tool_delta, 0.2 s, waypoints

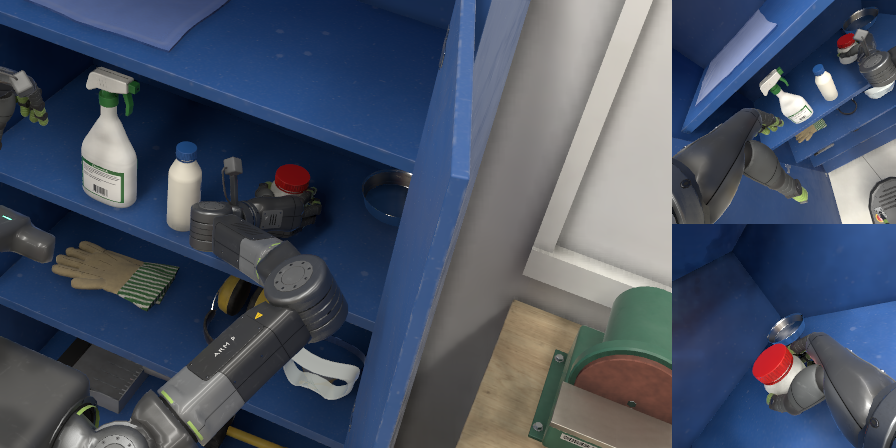R 72 1096 1367, 10 32 94, 99 0 -11, 65, tips 16 12 125, 21 93 128, 4 92 126, -12 90 122, -28 91 108. L -350 893 1171, 0 100 0, -38 0 -92, 96, tips 15 12 123, 21 -106 124, 4 -106 125, -13 -107 122, -28 -104 102. Camera 1174, 9 64 76, 99 -15 0

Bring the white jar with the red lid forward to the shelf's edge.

R492489475502501499485t498517498i500497500m501486498r500497500 L500501500500500500500
